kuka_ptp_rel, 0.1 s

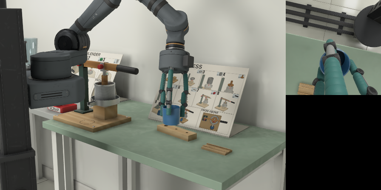R joints -40 92 38 94 -41 56 60, 360 -282 172, -23 -23 -95, -93 33 14, 60. Torso joints 802. Base. Camera -324 -1205 484, 52 83 -22, 85 -53 0

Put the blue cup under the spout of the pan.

PTP_REL {A1 -1.61, A2 1.83, A3 -1.86, A4 2.22, A5 0.69, A6 0.61, A7 2.93}
GRIP(52.3)
